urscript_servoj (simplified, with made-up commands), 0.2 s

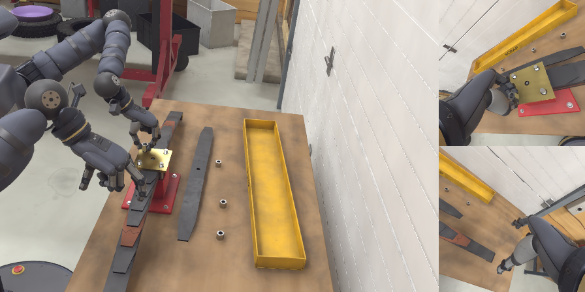R joints 108 62 -67 110 -96 99 -135, 492 -289 320, 0 0 -100, 100 0 0, 96, tips 15 -12 123, 23 106 124, 6 106 125, -10 40 66, -21 39 60. L joints 124 40 -113 131 74 -83 109, 453 145 149, 0 -1 -100, -95 -31 1, 12, tips 15 -33 123, 23 -59 125, 6 -60 125, -10 -42 56, -22 -41 51. Torso joints 600. Base. Camera 730 -985 892, -4 85 -53, 99 10 8
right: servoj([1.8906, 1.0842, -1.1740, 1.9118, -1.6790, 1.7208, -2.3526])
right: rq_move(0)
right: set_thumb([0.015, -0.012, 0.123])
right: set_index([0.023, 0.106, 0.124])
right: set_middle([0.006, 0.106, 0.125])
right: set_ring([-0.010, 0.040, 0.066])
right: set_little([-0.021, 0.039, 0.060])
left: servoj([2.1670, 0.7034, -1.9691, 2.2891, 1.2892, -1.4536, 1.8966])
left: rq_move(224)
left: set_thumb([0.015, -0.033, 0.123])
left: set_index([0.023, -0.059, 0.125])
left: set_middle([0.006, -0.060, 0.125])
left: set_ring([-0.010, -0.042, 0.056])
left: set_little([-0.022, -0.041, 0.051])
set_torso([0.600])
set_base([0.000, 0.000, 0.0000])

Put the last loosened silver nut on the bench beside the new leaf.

right: servoj([1.8921, 1.0841, -1.1729, 1.9112, -1.6773, 1.7222, -2.3526])
right: set_ring([-0.010, 0.040, 0.067])
left: servoj([2.1576, 0.5205, -1.9655, 2.1563, 1.4884, -1.6800, 2.3298])
left: rq_move(255)
left: set_thumb([0.016, -0.048, 0.118])
left: set_index([0.022, -0.050, 0.122])
left: set_middle([0.006, -0.050, 0.121])
set_base([0.000, 0.000, -0.0002])
